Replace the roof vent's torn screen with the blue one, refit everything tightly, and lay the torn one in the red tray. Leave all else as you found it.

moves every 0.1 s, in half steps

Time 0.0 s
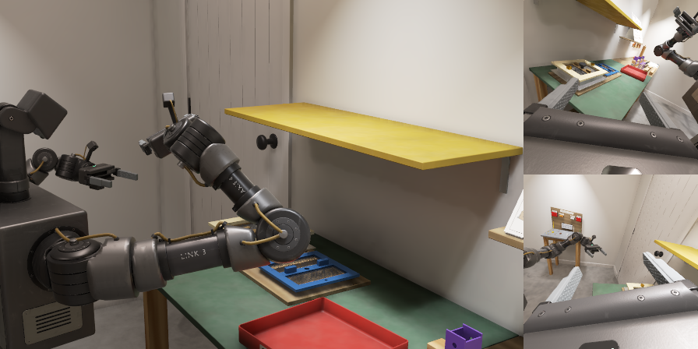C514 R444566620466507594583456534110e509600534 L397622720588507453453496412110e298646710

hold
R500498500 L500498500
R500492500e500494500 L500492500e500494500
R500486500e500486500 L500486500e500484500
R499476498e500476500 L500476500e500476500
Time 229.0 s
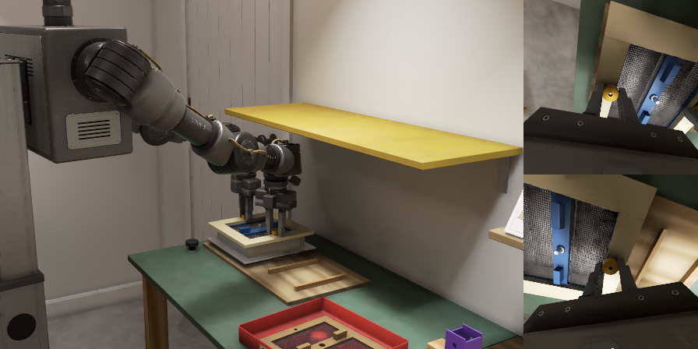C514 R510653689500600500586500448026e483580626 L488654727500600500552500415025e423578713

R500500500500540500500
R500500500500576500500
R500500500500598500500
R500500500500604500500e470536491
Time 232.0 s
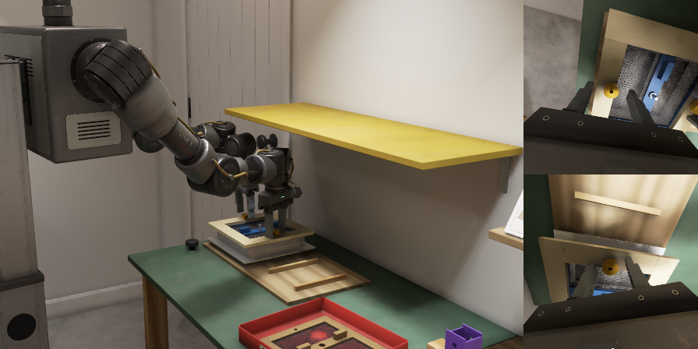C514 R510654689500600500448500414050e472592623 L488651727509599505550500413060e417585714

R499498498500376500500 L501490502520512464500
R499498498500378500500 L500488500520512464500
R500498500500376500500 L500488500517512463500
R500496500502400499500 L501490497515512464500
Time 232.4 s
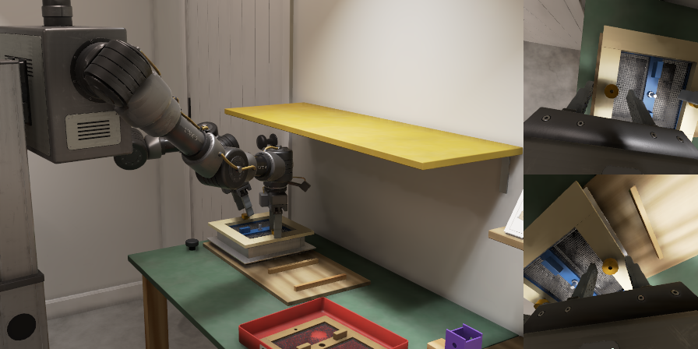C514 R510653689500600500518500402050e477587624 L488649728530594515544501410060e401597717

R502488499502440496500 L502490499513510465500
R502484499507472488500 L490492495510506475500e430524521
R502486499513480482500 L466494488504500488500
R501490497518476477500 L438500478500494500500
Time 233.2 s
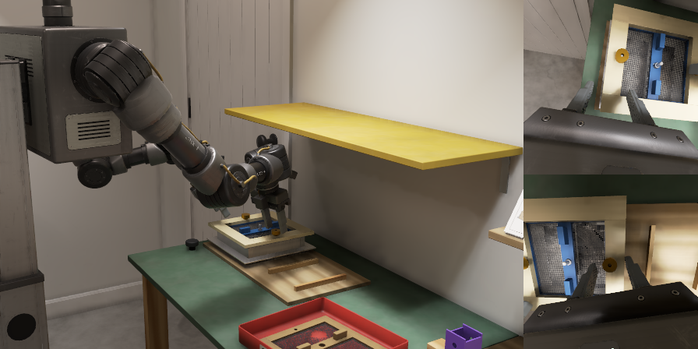C514 R511650689521596520570500428050e478598610 L468647720544587522545500411060e376611712

R501490502525472477500 L386526463496482509500e430562372
R500490500525474479500 L404546469496482509500e420532442
R497492499524476485500 L435566480496484509500e424494544
R501492490517482486500 L464572492497488507500
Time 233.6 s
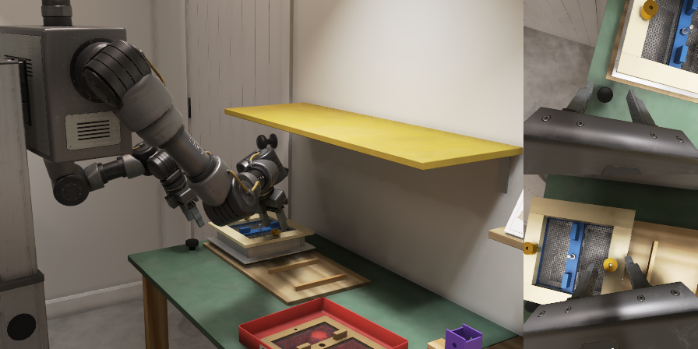C514 R511648689528588537580499440050e483601596 L451653714538589525554500416060e361618701

R507494470511492488500e512514430 L482562502496492505500
R518490439507500486500e510516415 L494540502
R523488407505504482500e513512394 L501516497498498501500
R529482386505504478500e524500373
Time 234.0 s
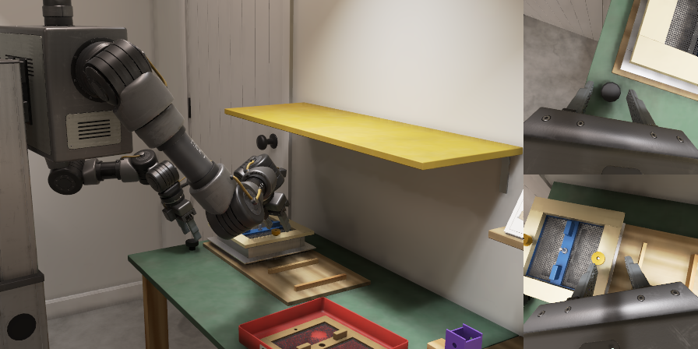C514 R513646679536582545583495444050e486604580 L448664714534591525558500419060e357613713

R531482381507504477500 L501500497
R529484386505504478500
R526486396506504480500
R521488413504504483500
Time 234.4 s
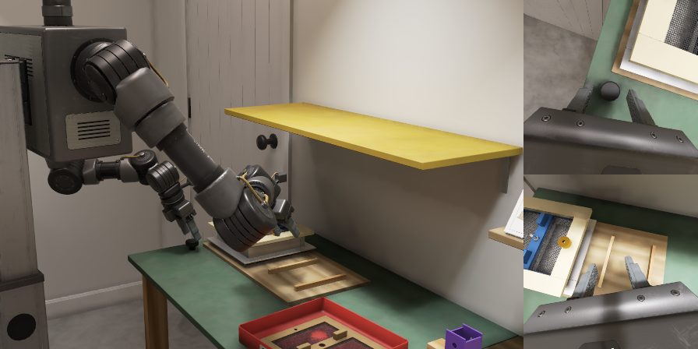C514 R519643657548574547580485441050e492599555 L448664714534591525558500419060e357614713

R517490434504502488500
R510494460503502493500
hold
R501500497
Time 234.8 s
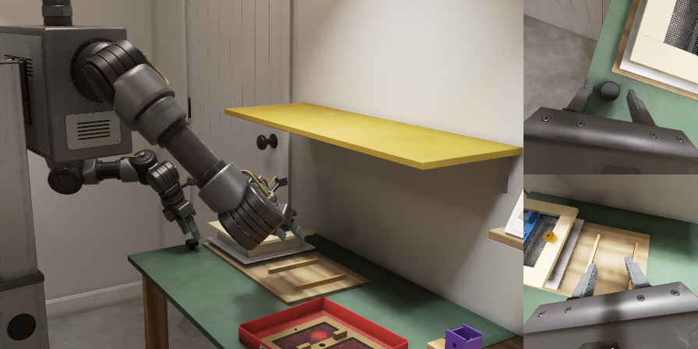C514 R521641648553570548578482440050e495594545 L448664714534591525558500419060e357614712

hold
hold
L502518499500500500496
L502536499
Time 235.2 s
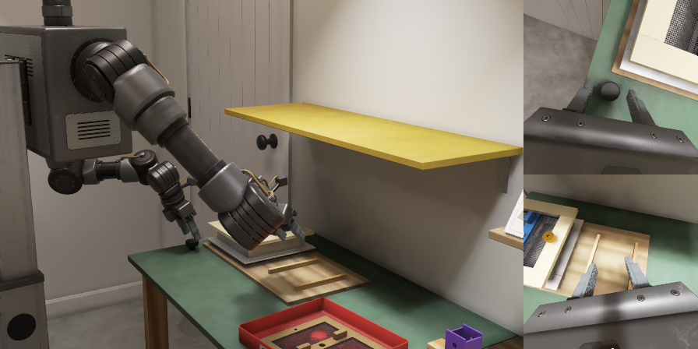C514 R521641648553570548578482440050e495594545 L448664714534591525558500419058e357613713

L500542500
L498532501
L498516501
L500506500
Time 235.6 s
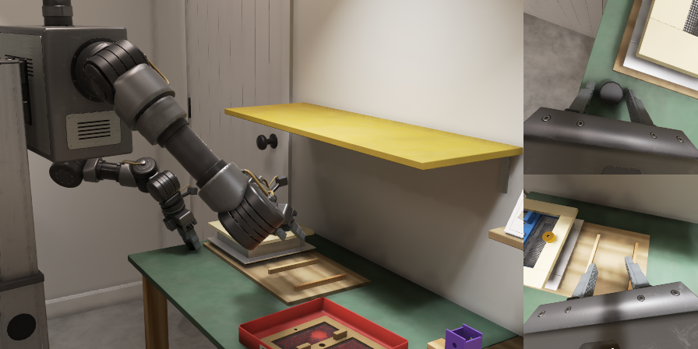C514 R521641648553570548578482440050e495594545 L448671714534591525558500419056e358610719

hold
hold
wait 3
L499500498500500500460
L499500498500500500460
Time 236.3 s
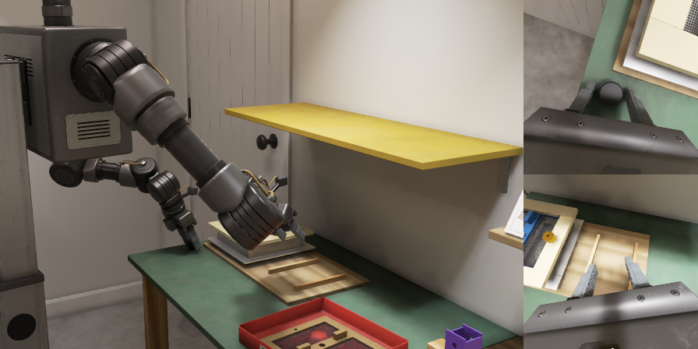C514 R521641648553570548578482440050e495594545 L448671714534591525558500419056e358610719

L498500501500500500460
L498500501500500500460
L500500500500500500461
L500500500
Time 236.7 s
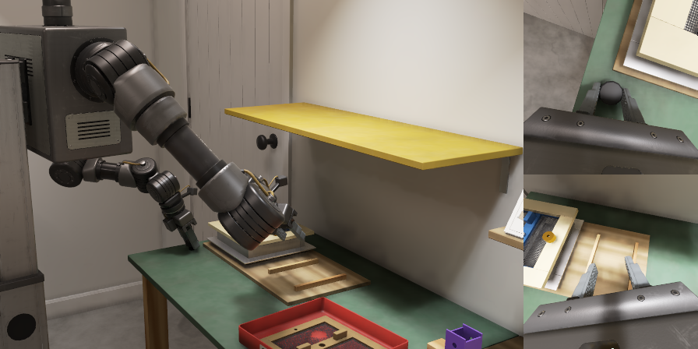C514 R521641648553570548578482440050e495594545 L448671714534591525558500419038e358610719

L500496500
L500492500
L500484500
L500480500
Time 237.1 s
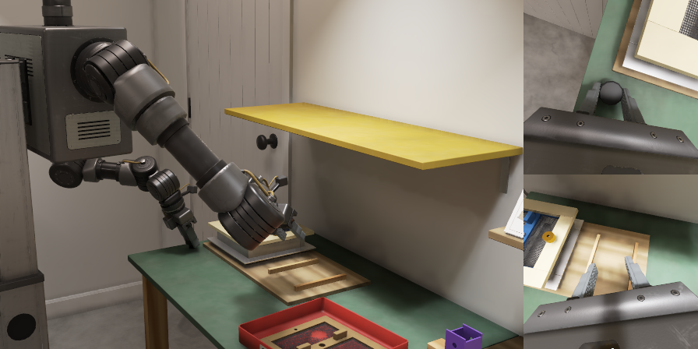C514 R521641648553570548578482440050e495594545 L448669714534591525558500419037e357610719

L502470499500502500500
L501456497500506500500
L502444499500508500500
L506440498500510500500
